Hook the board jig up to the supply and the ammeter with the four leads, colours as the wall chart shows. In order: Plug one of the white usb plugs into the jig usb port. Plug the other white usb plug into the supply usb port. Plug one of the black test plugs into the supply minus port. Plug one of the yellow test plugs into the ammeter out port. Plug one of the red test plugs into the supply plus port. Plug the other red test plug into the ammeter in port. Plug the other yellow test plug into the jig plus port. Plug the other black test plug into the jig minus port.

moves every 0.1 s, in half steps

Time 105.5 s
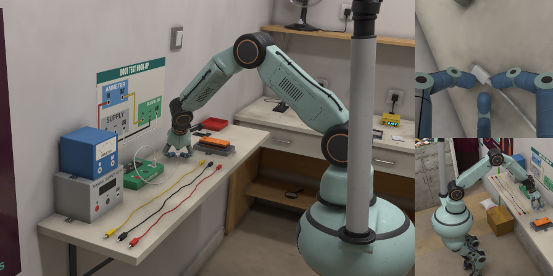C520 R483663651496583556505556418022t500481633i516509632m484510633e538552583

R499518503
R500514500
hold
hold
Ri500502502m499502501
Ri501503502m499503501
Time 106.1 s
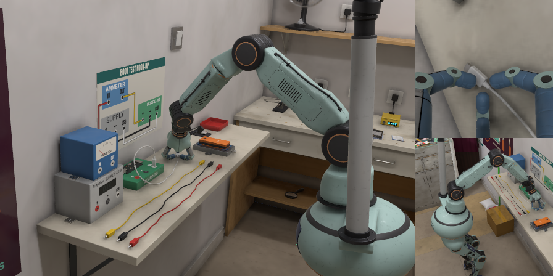C520 R482666652496583556505556418021t500481633i516508632m484508632e537554583

R501508502500500500500t500506500i496500501m504500501
Ri496499501m504499501
Ri495499500m505499500
Rt500505500i495499500m505499500
R499506503i495499500m505499500
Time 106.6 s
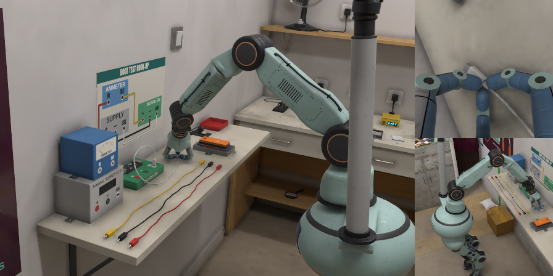C520 R483666652496583556505556417009t500489633i512505632m488505632e537554583

Rt500505499i495499500m505499500
Rt500500499i495499500m505499500
Rt500501499i497500498m503500498
Rt500502498i495499496m505498496
Rt500503498
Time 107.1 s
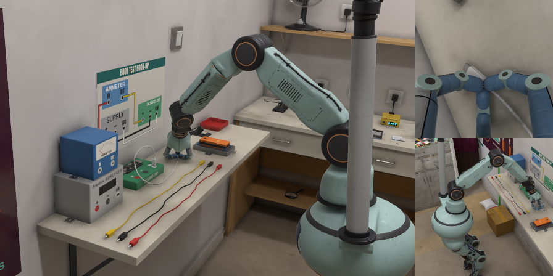C520 R482666652496583556505556417004t500490632i509504632m491504633e537554583

Ri495499496m505498496
Rt500503499i494498496
Rt500504499i493498496m506498496
hold
Rm507497495
Ri493497495
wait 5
R500502500
R500496500
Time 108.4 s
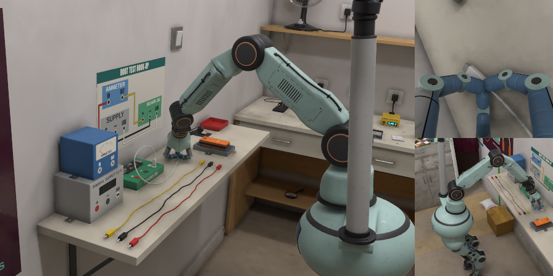C520 R482666652496583556505556417002t500493630i509504632m491504632e537554583

R500490500
R500484500
R500478500
R500478500
R500486500
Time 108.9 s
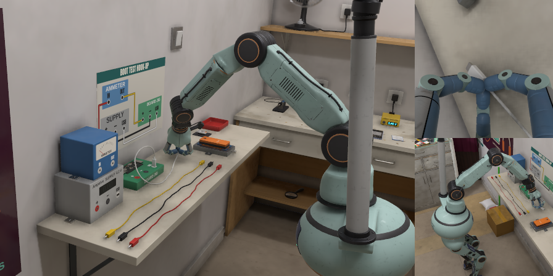C520 R482661652496583556505556418002t500493630i509504632m491504632e539551582

hold
hold
R510486486
R522472468501498497500
R532464444502490496500
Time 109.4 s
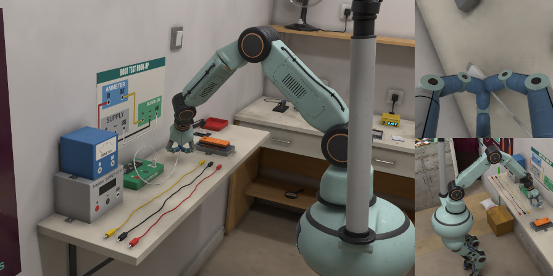C520 R486657647496582556507557418002t500493630i509504632m491504632e541547580

R539464422504484492500
R536468410504480492500
R527476404503478491500
R519482400503474493500
R513486399503472493500
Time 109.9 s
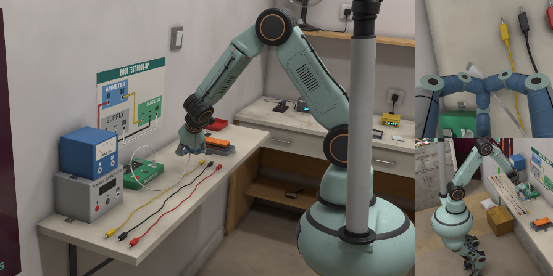C520 R493650621488580558528559425002t500493630i509504632m491504632e550532566

R506490399502472496500
R499494399502470496500
R494496400501468497500
R490498400500468500500
R484502399501466502500
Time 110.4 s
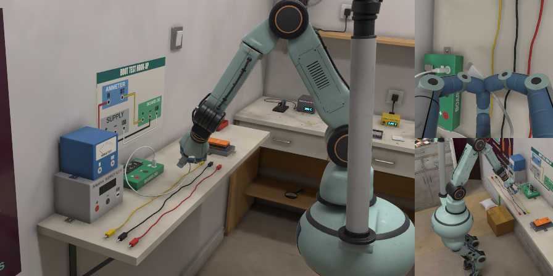C520 R491648593472579555550561438002t500493631i509504632m491504632e555526555

R478504401501466502500
R474506402499466503500
R470506407498468504500
R465510406499468506500
R462512409499470506500
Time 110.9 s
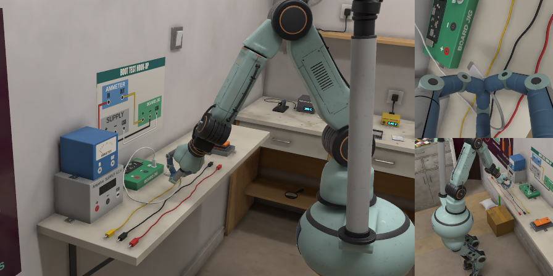C520 R482650566454577544564563457001t500493631i509504632m491504632e554526546

R456514411497472507500
R449516414496474508500
R441520421497476509500
R437524432497478509500
R437522451497484509500
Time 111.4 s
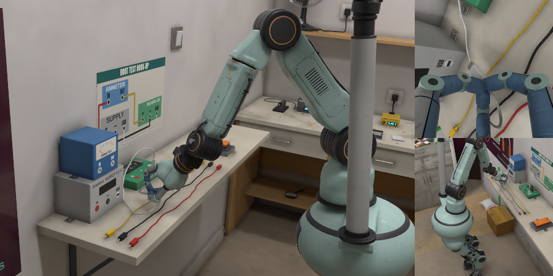C520 R468655546441574532568567469001t500493631i509504632m491504632e545532539

R441520470497490509500
R452514489
R468508503
R483504504t500503498i492497495
hold
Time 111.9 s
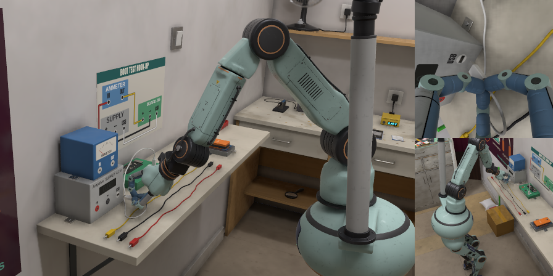C520 R457658542437572528566569471001t500494630i509503632m491504632e539538537

hold
Rt500503499m508497495
R499500503499498503500
R495500503502498506500
R492502503501496509500
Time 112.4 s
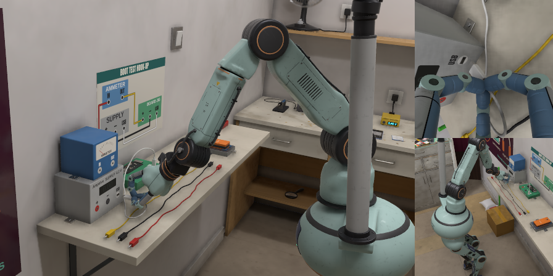C520 R456658542434570528564571473001t500494631i509504632m491504632e539539538

R491502501502494511500
R491502501502494511500
R494502502503496508500
hold
hold
hold
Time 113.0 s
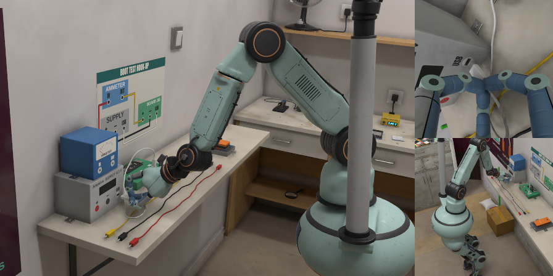C520 R455658543429565527561576476001t500494631i509504632m491504632e537540538

R500500500499500503500
R497500499501502504500
R494500499501502504500
R494498502
R495498503
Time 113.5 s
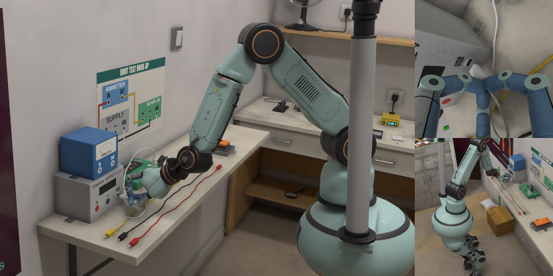C520 R454658543428563527559577476001t500494631i509504632m491504632e536541538

R495500503
hold
R497500499
hold
hold
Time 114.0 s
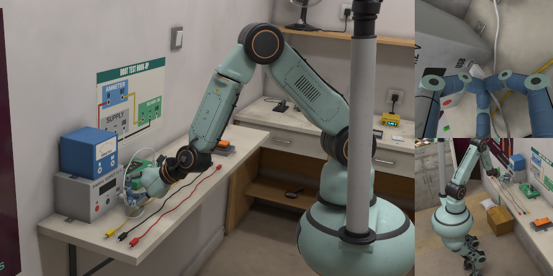C520 R453658543428563527558577476001t500494631i509504632m491504633e536541538

hold
R495500503
R491500504
R489500505
R487498506
R486498507
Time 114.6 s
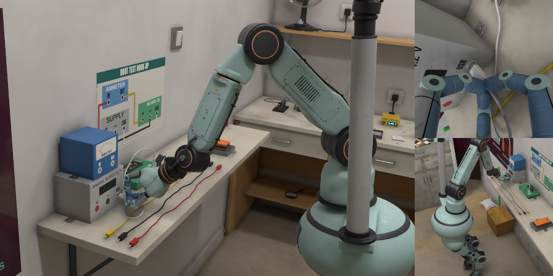C520 R452658543428564527559577476001t500494630i509505632m491505633e536541538

R486500507
R484500508
R483500507
R485500506
hold
